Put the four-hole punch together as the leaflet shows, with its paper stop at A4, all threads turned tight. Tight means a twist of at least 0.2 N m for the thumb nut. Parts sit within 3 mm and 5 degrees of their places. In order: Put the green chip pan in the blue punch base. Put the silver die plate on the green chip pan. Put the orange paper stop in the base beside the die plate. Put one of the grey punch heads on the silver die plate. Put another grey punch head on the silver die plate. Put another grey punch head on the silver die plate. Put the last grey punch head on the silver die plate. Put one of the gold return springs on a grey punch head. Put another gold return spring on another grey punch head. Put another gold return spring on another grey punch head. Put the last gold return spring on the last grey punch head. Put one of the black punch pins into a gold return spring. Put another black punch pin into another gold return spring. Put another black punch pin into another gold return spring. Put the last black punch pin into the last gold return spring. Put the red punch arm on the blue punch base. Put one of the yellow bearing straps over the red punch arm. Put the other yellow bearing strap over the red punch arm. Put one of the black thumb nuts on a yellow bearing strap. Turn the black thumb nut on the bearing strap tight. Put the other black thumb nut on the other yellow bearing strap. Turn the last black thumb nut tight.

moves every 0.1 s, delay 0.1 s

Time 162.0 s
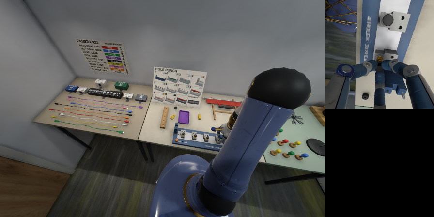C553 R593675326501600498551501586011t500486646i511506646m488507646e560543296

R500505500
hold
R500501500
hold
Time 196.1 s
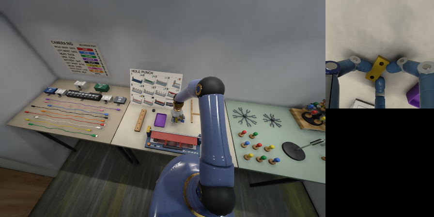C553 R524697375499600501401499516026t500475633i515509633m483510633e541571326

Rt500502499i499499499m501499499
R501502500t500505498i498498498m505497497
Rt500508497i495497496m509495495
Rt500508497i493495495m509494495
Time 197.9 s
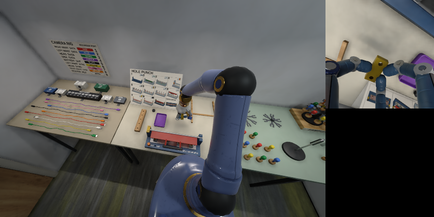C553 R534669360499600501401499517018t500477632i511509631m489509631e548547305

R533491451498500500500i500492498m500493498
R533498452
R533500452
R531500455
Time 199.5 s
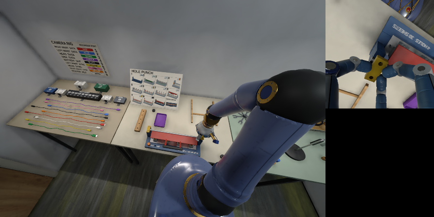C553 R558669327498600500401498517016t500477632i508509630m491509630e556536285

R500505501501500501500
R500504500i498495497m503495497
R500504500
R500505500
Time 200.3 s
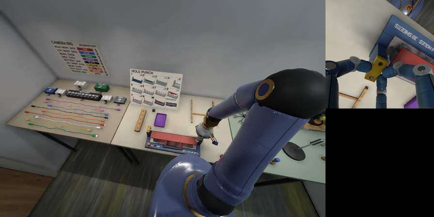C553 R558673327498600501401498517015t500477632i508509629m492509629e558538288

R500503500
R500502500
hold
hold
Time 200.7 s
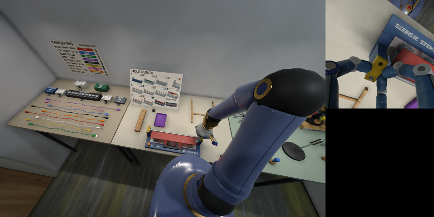C553 R558674327498600501401498517015t500477632i508509629m492509629e558539289

Rt500506498i499496499m501496499
R500501500500499500500t500502499i500499499m500499499
Rt500499500i501500500m499500500
R500499500t500499500i501501500m499501500
R500493500t500498500i502501501m498501501
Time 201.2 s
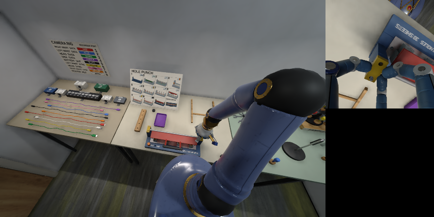C553 R558674327498600501401498516017t500475633i508509629m492509629e558539289

R500487500t500498499i503501500m497501500
R500484500t500495500i508503501m492503501
R500485500t500497500i511504502m489504502
R500491500t500500501i510503503m490503503
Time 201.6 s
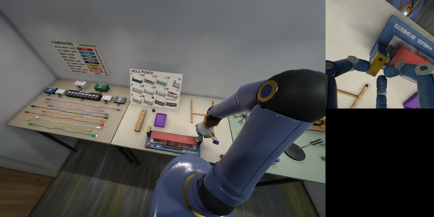C553 R558669327498600501401498516026t500472632i513511630m487511629e556536283

Rt500502500m493502502
Ri504500501
Rm498500501
Ri502500501
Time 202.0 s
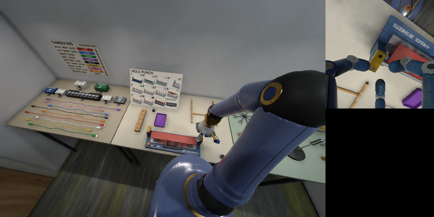C553 R558667327498600501401498516036t500473632i522513632m478513632e556536283

Rt500494506i506504506m493503506
Rt500477514i521512514m479512514
Rt500464515i533519515m467519515
Rt500456507i537521508m463521508
Rt500469501
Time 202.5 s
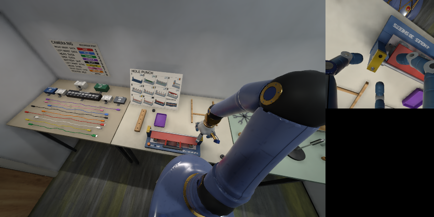C553 R558667327498600501401498516110t500437649i554531649m446531649e556536283

Rt500481498i517510498m483510498
Rm492505498
hold
R501499500t500505500i498499500m502499500
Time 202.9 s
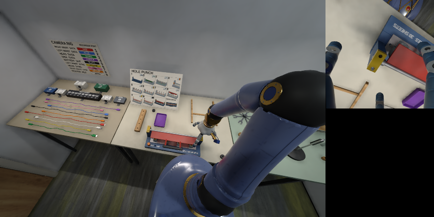C553 R558667327498600501401498516142t500418647i571541647m429541647e556536283

R503498499t500513500i492495500m507496500
R506497498500501500500i490494500m510494500
R512497495t500509499i492495499m509494499
R519499492500501500500t500506499i492495499m509495499
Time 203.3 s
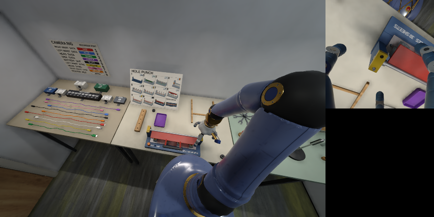C553 R560666327498600501401498517126t500430647i562536647m438536647e557535281

R525501489500502499500t500505500i491495500m510494500
R530503486500503499500t500505500i490494500m511494500
R533506483500503499500t500506500i490494500m511494500
R534510481499502499500t500507500i490495500m511494500
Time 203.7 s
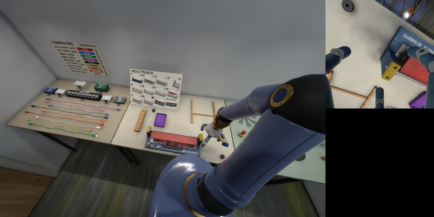C553 R573668321498600501402498520100t500438647i549528647m452528646e561535279

R533515479499502499500t500508500i490494500m511494500
R532518477500503499500t500508500i490494500m510494500
R530519476500503499500t500508500i490494500m510494500
R527520476499502499500t500508500i489494500m510494500
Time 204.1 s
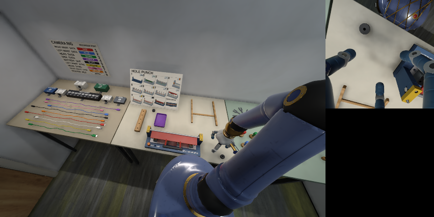C553 R585674312499600501403499523078t500447647i539522647m463522647e571539279

R522517480499502499500t500510500i489494500m510494500
R517513484500502499500t500512500i489494500m510494500
R511509489t500512500i490495500m504497500
R507505492t500512500i495497500m504497500
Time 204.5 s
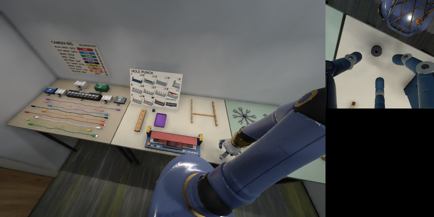C553 R594681305499600501403499526051t500460647i526515647m475515647e578542280

Rt500512500i497498500m503498500
Rt500502499i496498498m504498499
R500500500t500504498i492495497m509495497
Rt500504500i500499500m501500500
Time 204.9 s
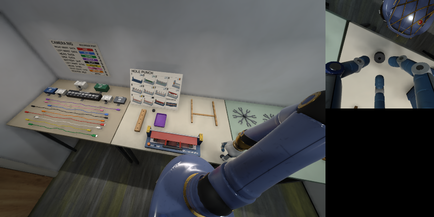C553 R595682303500600501403499526037t500470646i521512646m478512646e579543280

R500500500t500505499i497498499m503499499
Rt500507498i493496497m506497497
R500504500t500501501i503502501m497502501
R500510500t500500501i500501500m501500500
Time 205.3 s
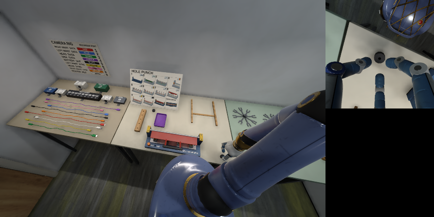C553 R595683303500600501403499526023t500477645i515509644m484509644e579543281

R500515501t500498502i506504503m494503503
R500517501
R500517501500501499500
R500514500m499501500
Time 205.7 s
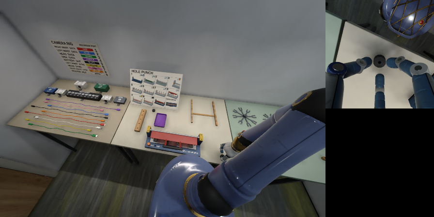C553 R595690304500600500404500527033t500475647i521512647m479512647e583548287

R500510500i501500500
R500506500
hold
hold
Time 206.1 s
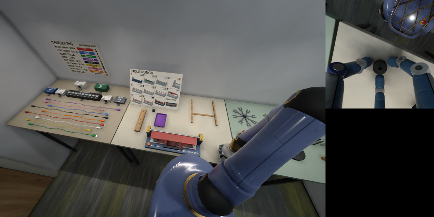C553 R595693304500600500404500527034t500475647i522512647m479513646e584550289

hold
R500500500t500505500i495497500m504498500
hold
Rt500505500i495497500m504497500
Rt500505500i495497500m504497500
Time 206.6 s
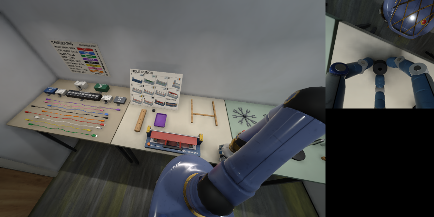C553 R595693304500600500404500527026t500479647i518510647m482511646e584550289

Rt500505500i495497500m504497500
Rt500503499i496498498m503498499
Rt500507496i490494494m509495495
Rt500511494i485491491m514492492
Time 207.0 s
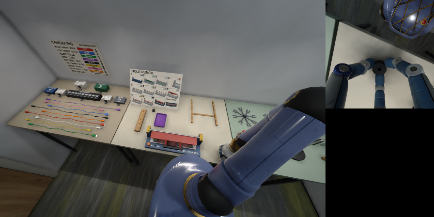C553 R595693304500600500404500527022t500481647i516509647m483510647e584550289

Rt500512494i485491491m515491491
hold
Rm514492492
hold
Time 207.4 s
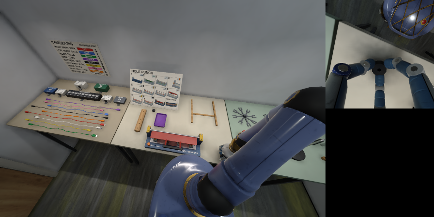C553 R595693304500600500404500527020t500482646i515508646m484509646e584550289

hold
R500492500
R499483501500498500500
R494468506500492500500
R489455514500484501500
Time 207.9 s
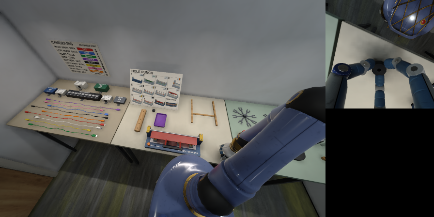C553 R594685305500600501402500522020t500482646i515508646m484509646e579545284

R481448522500474501500
R474449529500465501500
R469461532500459501500
R466476531500457501500
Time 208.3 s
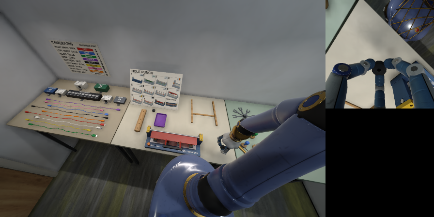C553 R584665316500600501403501475020t500482646i515508646m484509646e566535273

R465489529500458501500
R463497527501458501500
R463500524501459501500e498503513
R466500520501464501500
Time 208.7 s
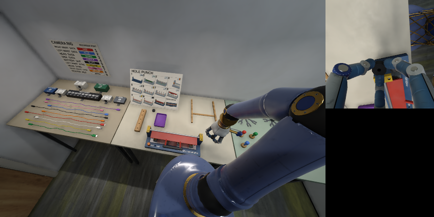C553 R570662326500600501430501428020t500482646i515508646m484509646e564535276

R474501514501474501500
R484501508501484501500
R492501504500492500500
R497500501500497500500
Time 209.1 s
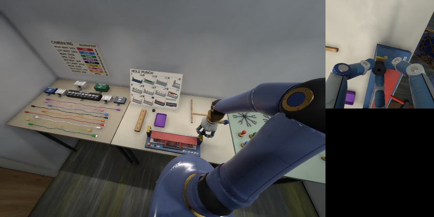C553 R560663331499600501459501409020t500482646i515508646m484509646e564536279

R500500500i486493492
hold
hold
R500502500501500501500
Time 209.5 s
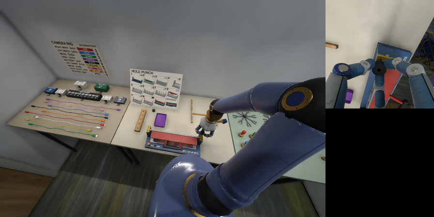C553 R560663331499600501460501408020t500482646i515509646m483509646e564536279

R501504499
R501505499
R500505500500500501500
R500505500
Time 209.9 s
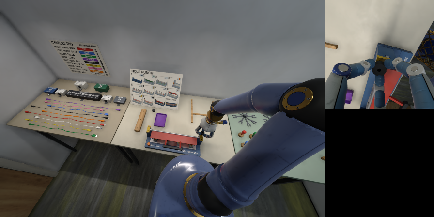C553 R561665331498600502460501408020t500482646i515509646m483509646e565537280

R501506499
R500506499
R500504500
R500499500
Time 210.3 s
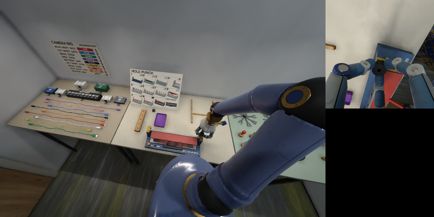C553 R561667331497600502460501408020t500482646i515509646m483510646e566538282

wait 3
Ri487492494
hold
R500500500500502500500
R500500500500512500500
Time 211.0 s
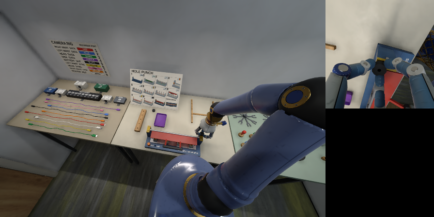C553 R561666331498600502459501409020t500482646i515509646m483510646e566538281

R500500500500524500500
R500500500500539500500
R500500500500551500500
R500500500500557500500
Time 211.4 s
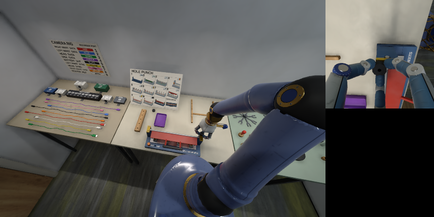C553 R561666331499600503418501443020t500483646i515509646m484510646e562537282

R500500500500558500500
R500500501500558500500
R500500501500557500500i485493492m514490492
R501500501500558500500
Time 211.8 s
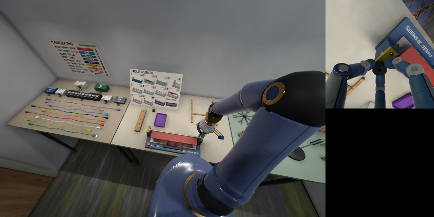C553 R560666331501600503401500514020t500483646i516509647m484511646e556536284

R501500501500558500500
R501500501500557500500
R501500501500558500500
R501500501500558500500
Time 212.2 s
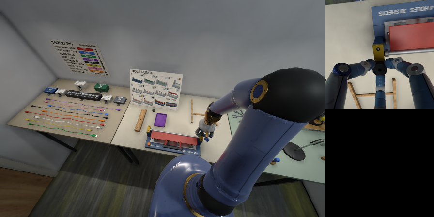C553 R560667331502600501446500584020t500483646i516509647m484511646e551536286

R501500500500558500500
R501500500500557500500
R502500500500557500500
R502500500500558500500
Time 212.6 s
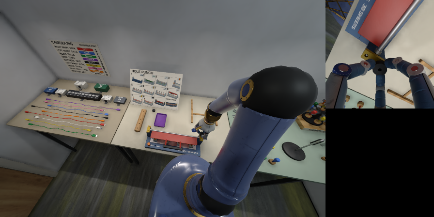C553 R561667331501600499538500592020t500483646i516509647m485510646e547536287

R501500500500558500500m512489493
R501500500500558500500
R501500499500557501500
R501500499499557501500
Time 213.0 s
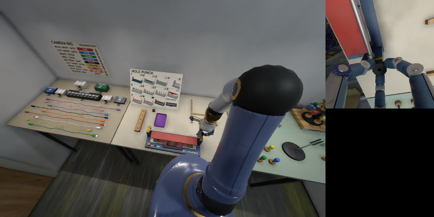C553 R561667331500600498591501542020t500482646i516509646m484510646e544537289

R501500499499557500500
R500500499499558500500
R500500499500558500500
R500500499500557500500
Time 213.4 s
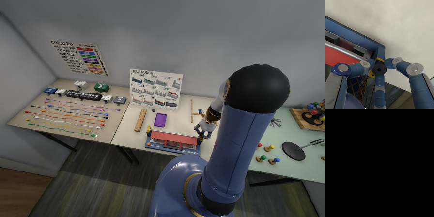C553 R561667331497600499591502458020t500482646i516509646m484509646e540537290

R499499499499557500500
R499500499499558501500
R499500500500554501500
R499499500500534500500
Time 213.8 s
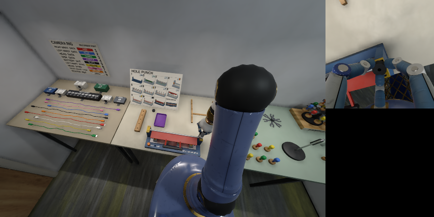C553 R561667331497600501520502402020t500482646i516509646m484510646e535538291

hold
hold
hold
R500500500500500500500
hold
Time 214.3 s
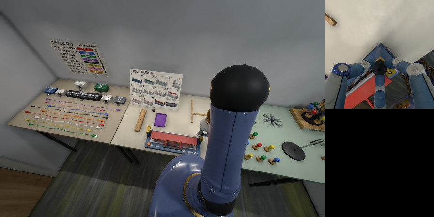C553 R561667331497600501509502400020t500482646i515509646m484510646e534538291

hold
hold
R499500500500498500500t500507497i491496496m508494496
R498499500500497500500t500501499i498499499m502499499
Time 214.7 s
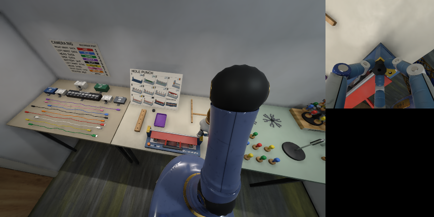C553 R561667331497600501510502401021t500482646i516509646m484510646e534538291

R498499500500496500500t500499500i501500500m499500500
R499500500500494500500t500499500i501500500m499501500
R499500500500487500500t500498500i501501500m498501500
R500500500500478500500t500497500i501501500m497501500
